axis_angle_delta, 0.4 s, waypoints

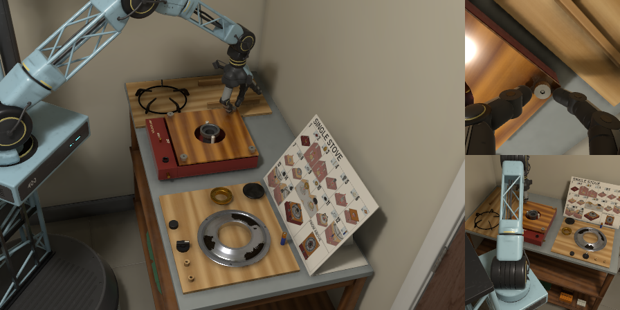R 498 681 104, 1 0 -100, 27 96 0, 29, tips 0 -27 176, 30 125 157, 0 25 178, -30 123 158. Base. Camera 999 -851 1247, -23 72 -65, 93 37 8

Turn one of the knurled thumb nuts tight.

position: -0.1 0.0 0.0; rotation: 0.00 0.00 1.00 43.4; gripper: 2.9; thumb: 0.0 0.0 0.0; index: 0.0 0.0 0.0; middle: 0.0 0.0 -0.1; ring: 0.0 0.2 -0.1
